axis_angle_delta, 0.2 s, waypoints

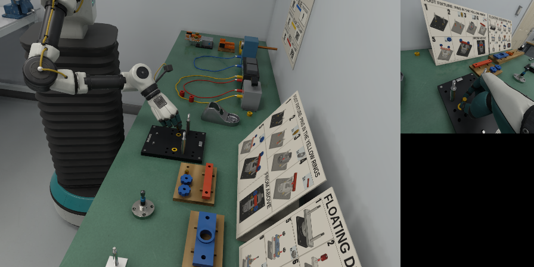R 392 -463 886, 42 12 -90, 39 -92 6, 2, tips 15 33 124, 16 57 125, 7 45 63, -10 43 56, -22 42 51. Base. Camera 272 -1353 1511, 19 79 -59, 98 -16 10

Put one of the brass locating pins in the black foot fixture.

position: 0.3 0.1 -1.4; rotation: 0.72 0.15 0.68 0.7; gripper: 0.0; thumb: 0.2 1.5 -0.5; index: 0.2 -1.4 -0.5; middle: 0.0 0.0 0.0; ring: 0.0 0.0 0.0; little: 0.0 0.0 0.0
base: 0.0 0.0 0.0
